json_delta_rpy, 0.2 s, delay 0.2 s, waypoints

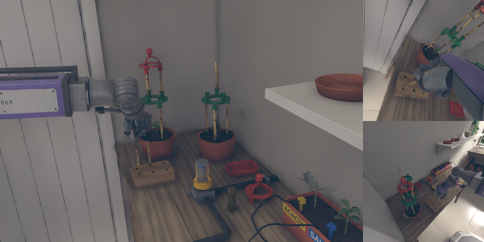R 554 -143 173, 0 0 -100, 65 76 0, 0, tips 39 68 92, 21 92 122, 6 33 100, -8 27 81, -18 28 72. Base. Camera 71 -1038 639, 56 74 -37, 79 -62 -5

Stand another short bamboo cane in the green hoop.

{"arm": {"position": {"x": -1.6, "y": 1.2, "z": -76.0}, "thumb": {"thumb_x": -0.3, "thumb_y": 0.1, "thumb_z": -0.1}, "index": {"index_x": 0.0, "index_y": 0.2, "index_z": 0.3}, "middle": {"middle_x": -0.2, "middle_y": -0.3, "middle_z": -0.7}, "ring": {"ring_x": 0.0, "ring_y": -0.3, "ring_z": -0.9}, "little": {"little_x": 0.1, "little_y": 0.3, "little_z": 0.5}}, "base": {"forward": 0.6, "left": 0.6, "turn_left": 0.0}}
